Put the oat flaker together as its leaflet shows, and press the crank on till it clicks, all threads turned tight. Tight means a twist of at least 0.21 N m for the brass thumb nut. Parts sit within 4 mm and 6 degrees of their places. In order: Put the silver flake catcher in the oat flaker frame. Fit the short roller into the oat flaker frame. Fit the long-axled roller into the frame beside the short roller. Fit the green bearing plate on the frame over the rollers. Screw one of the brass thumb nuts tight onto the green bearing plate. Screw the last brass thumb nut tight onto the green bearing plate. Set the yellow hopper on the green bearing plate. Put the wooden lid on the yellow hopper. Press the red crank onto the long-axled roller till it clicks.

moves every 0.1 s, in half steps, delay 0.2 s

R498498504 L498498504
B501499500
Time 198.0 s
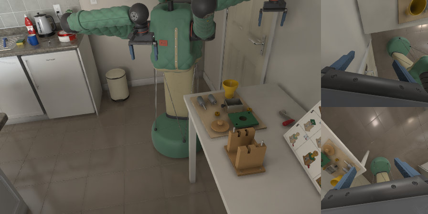C536 R469621517500600500403500525110e364586585 L651617595500600500403500525110e543565536

B503495500
B507491500
L494494502 B511486500
B514481500
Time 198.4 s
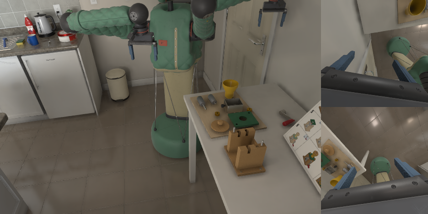C536 R468621516500600500403500525110e363586585 L650617595500600500403500525110e542565535

R496498501 B518476500
B521473500
B524469500
B525466500
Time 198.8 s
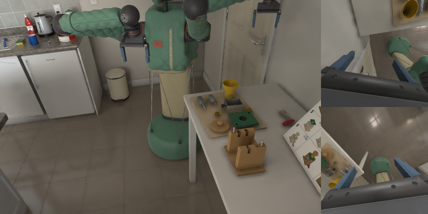C536 R457621512500600500403500525110e354586581 L639617590500600500403500525110e532565532

B528462500
B530460500
B533457500
B534455500
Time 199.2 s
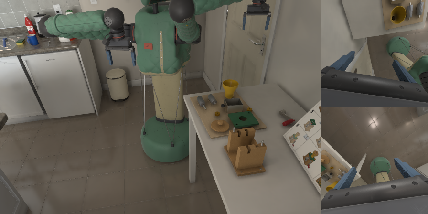C536 R442621506500600500403500525110e338586574 L624617584500600500403500525110e516565525

B535454500
B536452500
B536452500
B535453500
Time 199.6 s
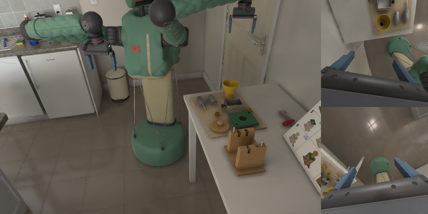C536 R417621495500600500403500525110e316586565 L600617574500600500403500525110e494565516

B535453499
B535454500
B534455500
B532458500
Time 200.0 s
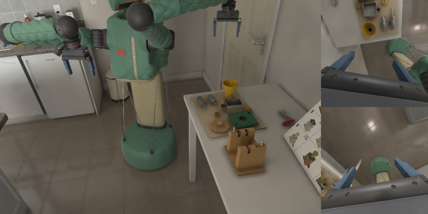C536 R394621486500600500403500525110e293586555 L576617564500600500403500525110e471565506

B530460500
B527464500
B525466500
B523470500
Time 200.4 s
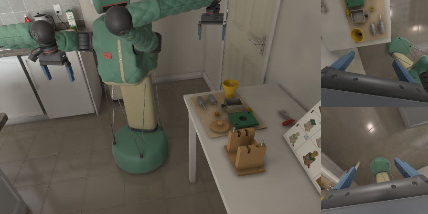C536 R373621477500600500403500525110e272586546 L555617555500600500403500525110e450565497

B520474500
B516478500
B512483500
B510487500
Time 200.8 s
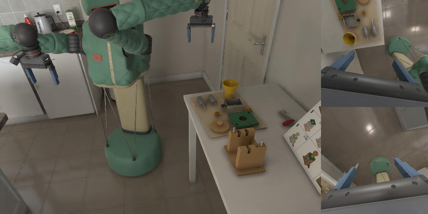C536 R359621471500600500403500525110e257586540 L541617550500600500403500525110e435565491

B506492500
hold
hold
hold
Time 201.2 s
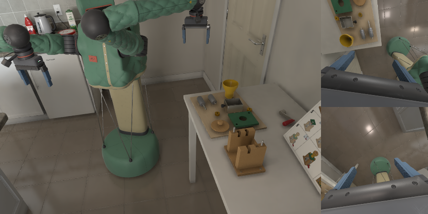C536 R354621469500600500403500525110e250586537 L536617548500600500403500525110e429565488

L511518494500498500460
L519538482500496500460
L532564469500492500460
L544582460500488500460e527564463
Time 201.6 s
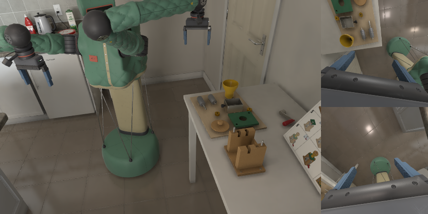C536 R354621470500600500403500525110e250586537 L538620547500600500403500524098e429566487

R500498503 L554590455500488500460e533566464
L558592451499488498476e533570464
L558590451499488498500e532570467
L559590448499488498500
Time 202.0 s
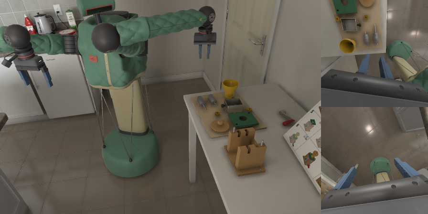C536 R354621469500600500403500525110e250586537 L547637537499600501401499516024e437576481

L557586447499488498500
L557586447497488500500
L554588446497488500500
L556590448499486498500
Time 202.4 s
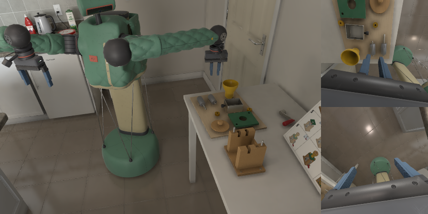C536 R354621469500600500403500525110e250586537 L560657526500600501400499507024e447590475

L553588450499488498500
L546582455499490498500e527554489
L534564468499492498500
L518540481499494498500
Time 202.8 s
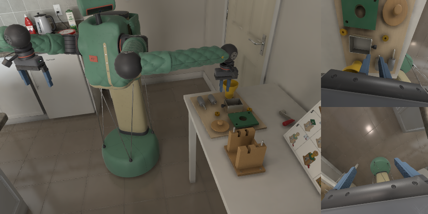C536 R354621469500600500403500525110e250586538 L572677515499600501400499498024e456603471

L507518492
hold
L500496503
hold
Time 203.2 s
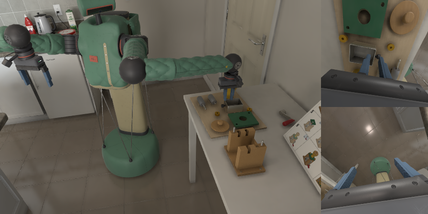C536 R354621469500600500403500525110e249586538 L576685511500600500400500494024e460608470

hold
hold
L498494504
hold
hold
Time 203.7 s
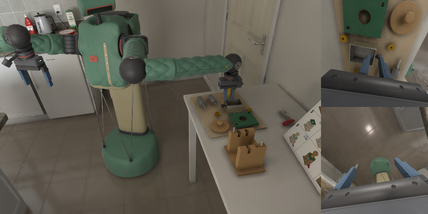C536 R354621469500600500403500525110e250586538 L576685511500600500400500494024e460608470

L497494502
hold
L500496503
L500504503
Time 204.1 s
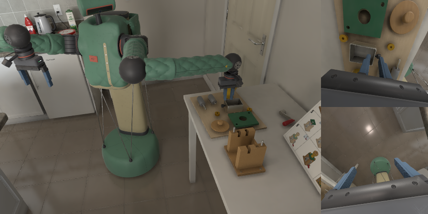C536 R354621469500600500403500525110e250586538 L576685511500600500400500494024e460608470

L497518500500498500500
L496530498
L497538500499498498500
L498538501
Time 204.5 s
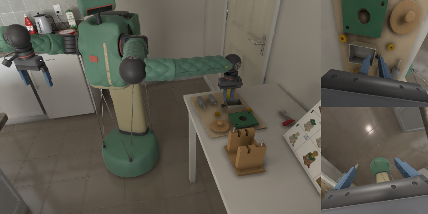C536 R354621469500600500403500525110e250586538 L575687511500600500400500494024e460609470

L498532501
L497520502
L498508504
hold
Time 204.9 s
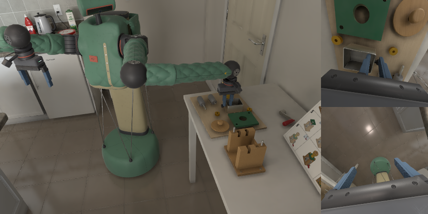C536 R354621469500600500403500525110e250586538 L575695510500600500400500493024e461613469

hold
L498496501500500500476
hold
hold
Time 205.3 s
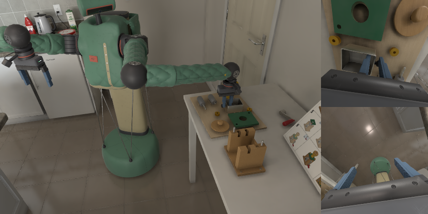C536 R354621469500600500403500525110e250586538 L575697510500600500400500493024e461614469

hold
hold
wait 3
L497474502
L491448502
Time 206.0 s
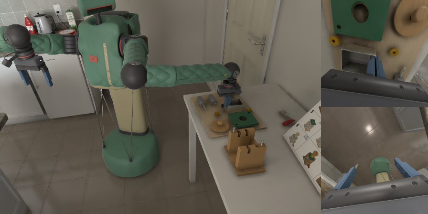C536 R354621469500600500403500525110e250586538 L575697510500600500400500493002e461614469

L472418494
L452404485
L437404466500498500500
L430416448
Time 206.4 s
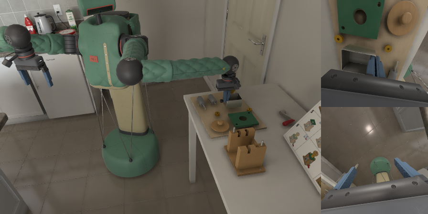C536 R354621469500600500403500525110e249586538 L571685509500600500400500493002e457609470

L427428428
L427442418
L431454410500498500500e404498515
L431462404e411500517
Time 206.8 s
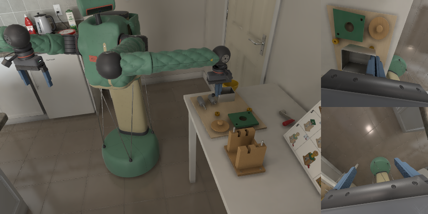C536 R354621469500600500403500525110e250586538 L558670498501600500400501492002e437602472

L436472400498498501500
L437482392
L444494391
L447502389500498500500
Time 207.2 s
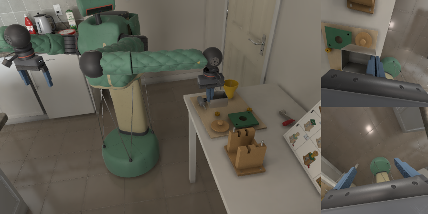C536 R354621469500600500403500525110e250586537 L543662475500600500400500490002e419600475

L454514388e468532502
L463526389e483532498
L474538387497498500500
L486550396
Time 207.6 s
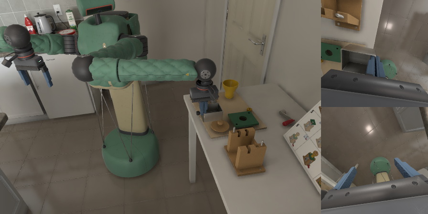C536 R354621469500600500403500525110e250586537 L532664450500600501401500489002e410605477

L500566400
L513576410
L527584425499498498500
L537584440
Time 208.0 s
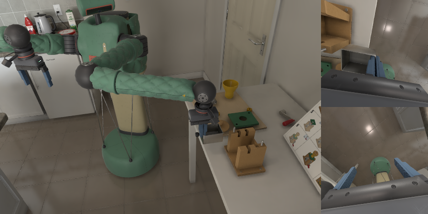C536 R354621469500600500403500525110e250586537 L529674430500600500401500489002e412613475

L534566463
L527544479497498500500
L515516493
L503502500500500500500
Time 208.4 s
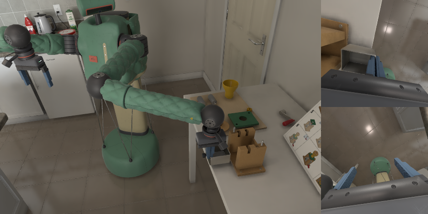C536 R354622469500600500403500525110e250586538 L536693415500600500401500488002e422624471

hold
hold
hold
hold
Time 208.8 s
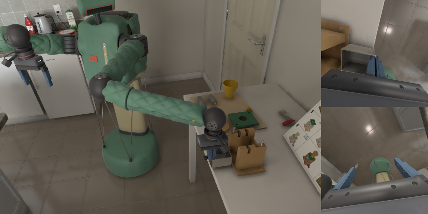C536 R354621469500600500403500525110e249586538 L537694415500600500401500487002e424626470

L501494504
L501494504
hold
hold
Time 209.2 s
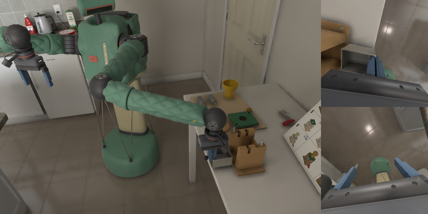C536 R354621469500600500403500525110e250586538 L537695415500600500401500487002e424626470

hold
L512498506
L523498507
L530498509
L533496507499502498500
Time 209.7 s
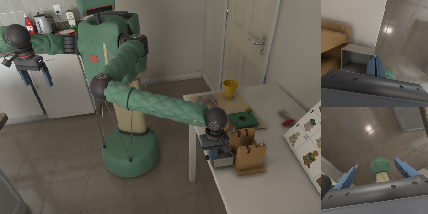C536 R354621469500600500403500525110e250586538 L538695415500600500401500487002e425626470

L543496506
L556494509
L563494511
L566494512
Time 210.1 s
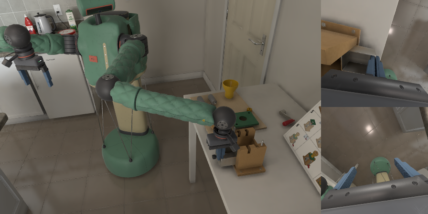C536 R354621469500600500403500525110e250586538 L547695416501600500401500488002e432627469

L560496511
L550496509
L537498509
L523498507
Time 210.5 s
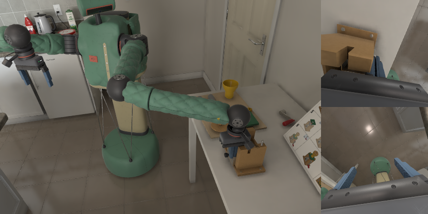C536 R354621469500600500403500525110e250586538 L561695418500600500401500488002e444627468

L511498504
hold
hold
L500500503500500500520
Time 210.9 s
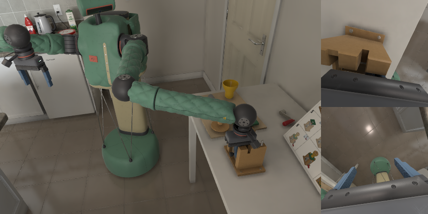C536 R354621469500600500403500525110e249586538 L565696419500600500401500488002e449628467

hold
hold
hold
L497488502
L497468502
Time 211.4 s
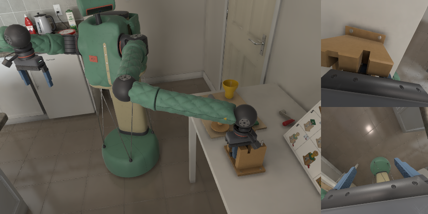C536 R354621469500600500403500525110e250586538 L566696419500600500401500488022e450628467

L500446503
L500428503
L498418504500500500530e507466502
L497412505e505462503
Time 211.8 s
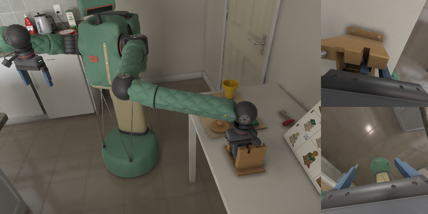C536 R354621469500600500403500525110e249586538 L566691419500600500401500488022e449625468

L497410512e501464504
L494420538e487468506
L494432569e477470506
L496454601500498500500
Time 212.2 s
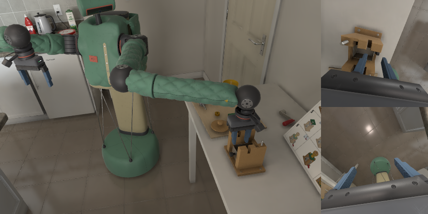C536 R354621469500600500403500525110e249586538 L565673419500600500401500488051e449615469

L499472624
L499490631502498499500
L501502632502498499500
L501510632
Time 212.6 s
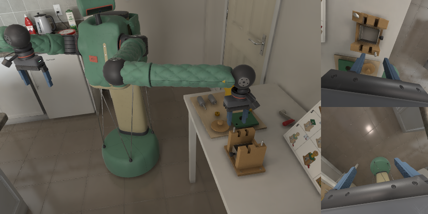C536 R354621469500600500403500525110e250586538 L565663439500600499401500487052e443608470

L501514632501498502500
L501520632e499506498
L499524631500498500500e502504499
L498528632502498499500
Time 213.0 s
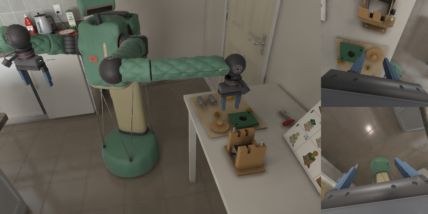C536 R354621469500600500403500525110e250586538 L565665466501600499401501486052e440607470

L494532627503498500500
L495538629
L494540627500498500500
L490544623500496500500
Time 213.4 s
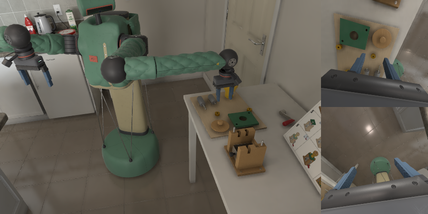C536 R354621469500600500403500525110e250586538 L564672493501600500401501484052e442607470

L487548622
L487548615
L485548604
L486540582500498500500
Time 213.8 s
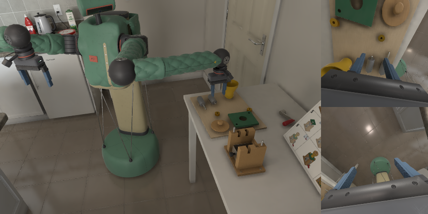C536 R354621469500600500403500525110e250586537 L563682519501600499402500482052e450610469

L490526554
L494510528
hold
hold
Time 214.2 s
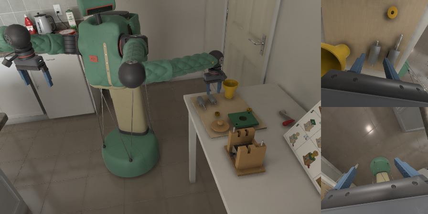C536 R354621469500600500403500525110e250586538 L560691536500600499402500482052e459613469

hold
L501514502503500500500
L501530502e489520496
L498540501
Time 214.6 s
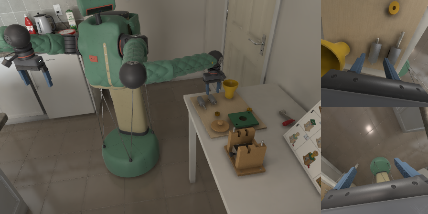C536 R354621469500600500403500525110e250586538 L560691538500600499402500482052e460613469

L498540501
L498536504
L500526503
L497514502
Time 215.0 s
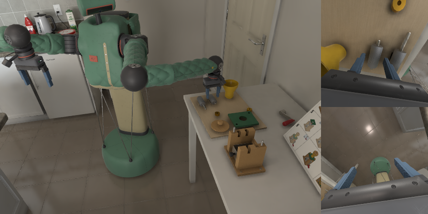C536 R354621469500600500403500525110e250586537 L560700538500600501402500482052e461617469

hold
hold
L500496503500502500468
hold
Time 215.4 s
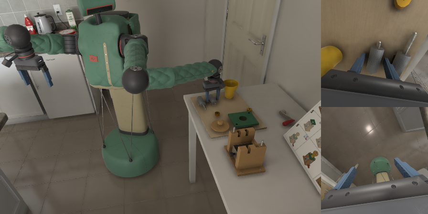C536 R354621469500600500403500525110e250586538 L560704538500600501402500482052e461620468

hold
hold
hold
hold
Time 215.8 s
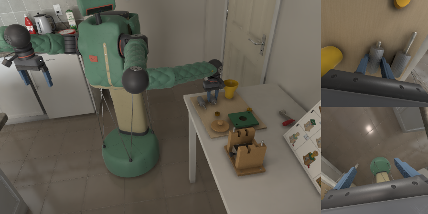C536 R354621469500600500403500525110e250586538 L560704538500600501402500482033e461620468

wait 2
L500472500
L502446496
L504422476
L509412454
L514410428
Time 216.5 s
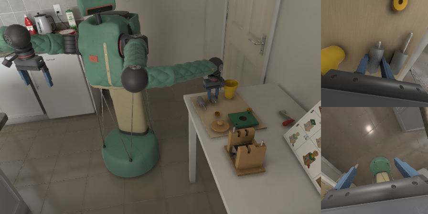C536 R354621469500600500403500525110e250586538 L561699537500600501402500482033e460617469

L516418408500502500500
L519428393
L521436389497502500500
L520446390497502500500
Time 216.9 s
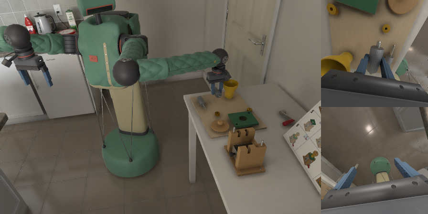C536 R354621469500600500403500525110e249586538 L563682522500600501402500483033e452609469

L520450384
L519456380500502500500
L519464383
L519472380
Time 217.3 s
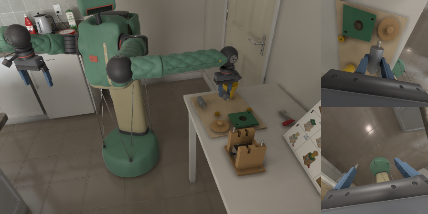C536 R354621469500600500403500525110e250586538 L568671497500600501401500484033e447606470

L519480380497502500500
L520488377e516512498
L519496380499502498500e523514497
L520504377
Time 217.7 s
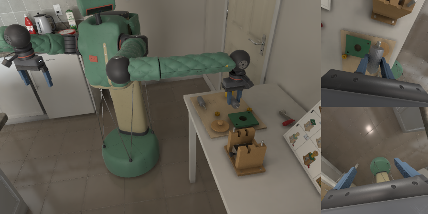C536 R354621469500600500403500525110e250586538 L572665471500600501401500485033e447607470

L518512378
L517526384497502500500
L517534392
L515528422
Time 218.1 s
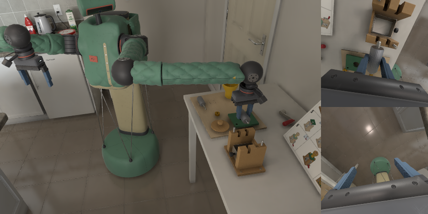C536 R354621469500600500403500525110e249586538 L576667445500600502401500486033e453610469

L509520450
L504506479
hold
L498492504
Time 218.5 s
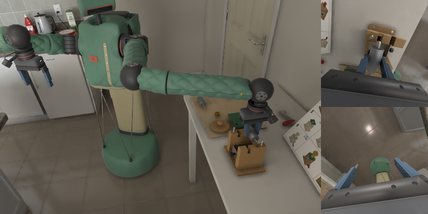C536 R354622469500600500403500525110e249586538 L579674426500600501401500487033e460615469

hold
hold
hold
L500496503
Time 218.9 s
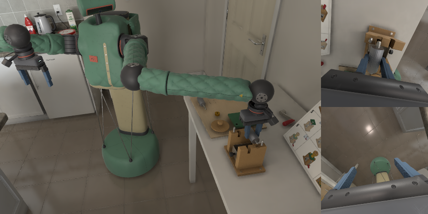C536 R354621469500600500403500525110e249586538 L579674425500600500401500487033e460615469

L498498504500502500500
L499502506
L498504504
L498506504
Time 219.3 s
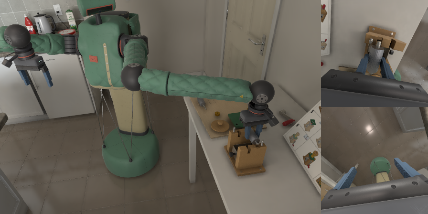C536 R354621469500600500403500525110e249586538 L579675425500600500401500487033e461616469

L498504504
L498504504
L500504503
L500504503
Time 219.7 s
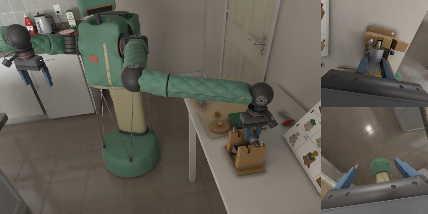C536 R354621469500600500403500525110e249586538 L579678425500600500401500488033e461617469

L500504503
L500506503
L500506503
L500504503
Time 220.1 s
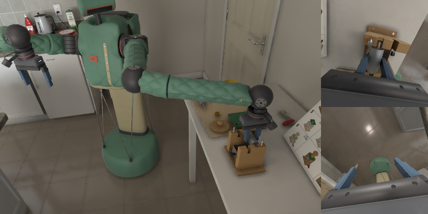C536 R354621469500600500403500525110e249586538 L579680425500600501401500488033e461618468

L500502503
hold
L500496503
hold
